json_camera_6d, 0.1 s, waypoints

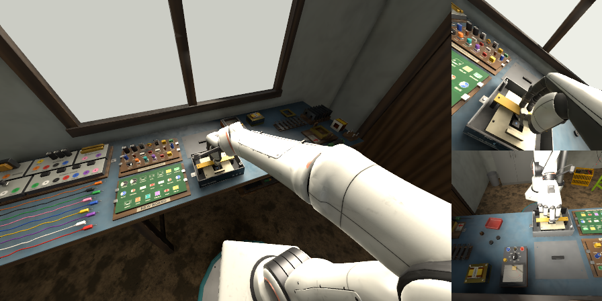R -48 41 708, -3 64 77, -34 -73 60, 14, tips 22 49 177, 35 82 178, 9 85 178, -14 61 80, -31 59 72. Base. Head 4 45. Camera 606, 0 -70 -71
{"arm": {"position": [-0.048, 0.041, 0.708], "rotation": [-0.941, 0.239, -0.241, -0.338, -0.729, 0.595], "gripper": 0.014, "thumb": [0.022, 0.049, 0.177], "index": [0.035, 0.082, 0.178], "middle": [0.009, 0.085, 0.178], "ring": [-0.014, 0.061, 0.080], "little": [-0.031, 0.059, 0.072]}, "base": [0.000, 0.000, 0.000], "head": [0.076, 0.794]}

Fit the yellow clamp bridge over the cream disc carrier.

{"arm": {"position": [-0.047, 0.041, 0.709], "rotation": [-0.936, 0.253, -0.245, -0.351, -0.724, 0.593], "gripper": 0.001, "thumb": [0.022, 0.063, 0.172], "index": [0.033, 0.076, 0.176], "middle": [0.008, 0.077, 0.174], "ring": [-0.014, 0.061, 0.079], "little": [-0.031, 0.059, 0.072]}, "base": [0.000, 0.000, 0.000], "head": [0.093, 0.792]}
